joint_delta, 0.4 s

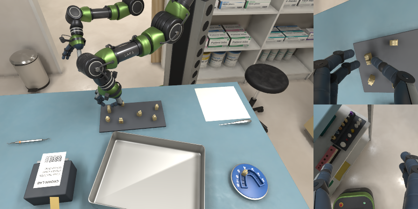R joints 12 2 97 46 -82 69, 581 -231 41, 49 0 -87, -2 -100 -1, 126, tips 0 -75 146, 12 74 147, -12 74 147. L joints -5 36 56 -15 -115 -61, 634 151 60, -2 -33 -94, -53 80 -27, 26, tips 0 19 145, 12 -30 146, -12 -18 147. Torso joints 711. Base. Camera 923 680 703, -50 -44 -75, -69 73 3

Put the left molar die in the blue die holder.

R500499502501499500500 L500585306503535510501t500501500i500500500m500500500 B500500500
